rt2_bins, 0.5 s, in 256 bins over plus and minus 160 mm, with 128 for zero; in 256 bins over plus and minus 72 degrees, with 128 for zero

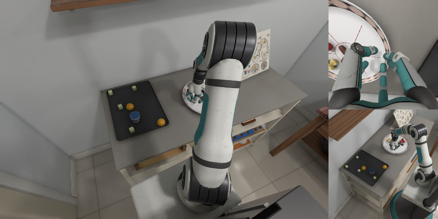R 498 -282 930, 0 -1 -100, 79 62 -1, 31, tips 0 -34 147, 13 -4 148, 11 15 147, -11 15 147, -49 -16 152. Base. Camera 10 153 1640, 55 -26 -79, -43 -90 0

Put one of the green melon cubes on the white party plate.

0 130 225 128 128 128 159 204 128 127 128 114 133 118 128 128 128 128 128 128 133 130 126 128 128 128
